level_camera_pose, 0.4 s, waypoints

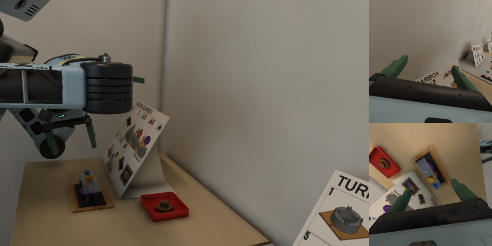R -303 253 847, 20 96 22, -97 22 -9, 100. L -184 79 1153, 96 6 -28, -28 18 -94, 110. Base. Camera 428, 1 19 98, 100 -7 0
R424563462520596522403522491100 L454520538596506472472518406110 B500500500

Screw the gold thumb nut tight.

R422560458517593533410528467100
